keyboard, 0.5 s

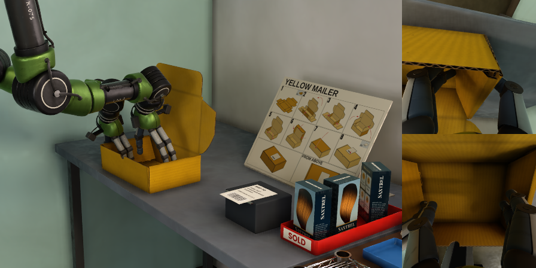R -132 527 1694, 18 97 14, 67 -2 -74, 123, tips 0 -71 147, 12 74 147, -12 66 149. L -243 573 1793, 22 96 17, -61 0 79, 42, tips 0 26 146, 12 -35 147, -12 -31 146. Base. Camera 1398, 0 27 96, 100 0 0

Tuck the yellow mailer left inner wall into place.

R> d15 r78 s84 z3 thumb 0 -1 -1 middle 0 2 -1 L> a2 w2 x34 thumb 0 -20 -8 index 0 19 -4 middle 0 21 -6
